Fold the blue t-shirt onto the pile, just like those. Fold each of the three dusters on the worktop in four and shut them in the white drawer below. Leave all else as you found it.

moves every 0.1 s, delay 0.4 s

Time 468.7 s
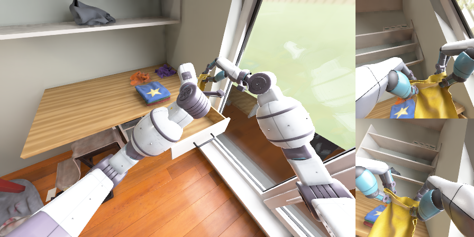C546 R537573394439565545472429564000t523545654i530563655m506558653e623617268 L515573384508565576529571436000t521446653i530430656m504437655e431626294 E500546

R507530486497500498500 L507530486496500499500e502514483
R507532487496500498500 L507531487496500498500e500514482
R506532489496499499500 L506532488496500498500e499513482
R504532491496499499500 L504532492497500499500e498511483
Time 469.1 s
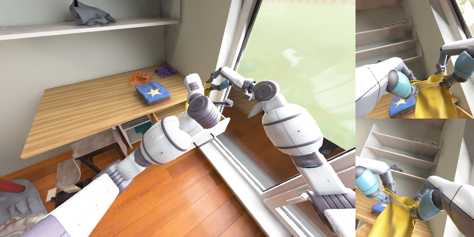C546 R543583390438567541468431565000t523545654i530563655m506558653e628618260 L520583379506567574532569435000t521446653i530430656m504437655e436630290 E500546

R502530494496500498500 L503531495497500499500e497510485
R500527499497500498500 L500527500497500498500e496508488
R497525505497500498500 L497525505497500498500e494506491
R494524512 L493523512497500499500e492502494
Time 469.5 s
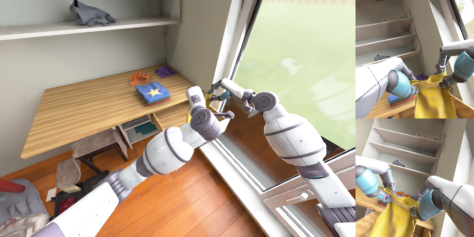C546 R545596384440571537467435568000t523545654i530563655m506558653e630620252 L523596373507571570534564431000t521446653i530430656m504437655e436636283 E500546

R491522518498500499500 L491522517498500499500e490500497
R489521521498500499500 L489521521498500499500e489499499
R488520523498500498500 L488521523498500499500e490499500
R488520523498500498500 L488519523498500499500e491498500
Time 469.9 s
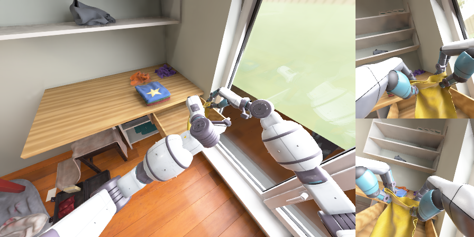C546 R545607383441573534465439571000t523545654i530563655m506558653e630622249 L523607373509574567535561429000t521446653i530430656m504437655e434639278 E500546

R489519522498501499500 L489519521498500499500e491499500
R489519520498501499500 L489519520e491499500
R489519520 L489519520499500499500e492499500
R489518521499500499500 L489518521499500499500
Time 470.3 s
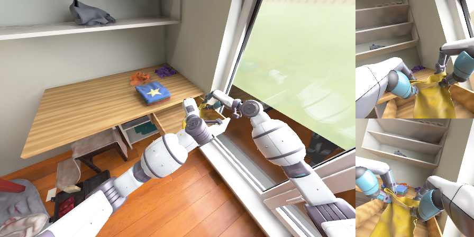C546 R541617392442575532464442573000t523545654i530563655m506558653e624624256 L519617381510576565536558427000t521446653i530430656m504437655e430639277 E500546

R489518521499500499500 L490518521499500499500e500502496
R490517520499500499500 L490518520499500499500e501503496
R490516520499501499500 L490517520499500499500
R490516520499501499500 L489515520499500499500
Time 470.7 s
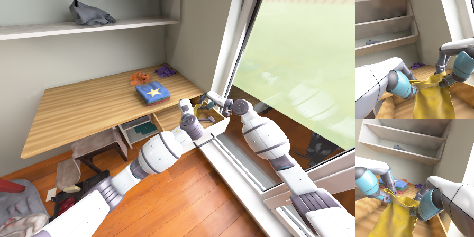C546 R537625401443577530463444574000t523545654i530563655m506558653e617625263 L515625390510577563536556426000t521446653i530430656m504437655e427638277 E500546

R489515520 L489515520
R490515519499500499500 L490515519499500499500
R490514519 L491514518
R491512518499501499500 L491512518499501499500e495495506
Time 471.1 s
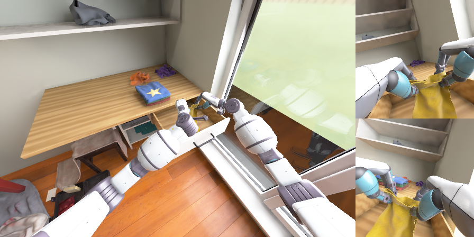C546 R533632409444578528463446575000t523545654i530563655m506558653e610626270 L511632398511578562537554425000t521446653i530430656m504437655e427638277 E500546

R491512517499501499500 L491512517e495494507
R492511516 L491511516499500500500e497495506
R492510514499500499500 L492510514e499497505
R496506509 L495506509
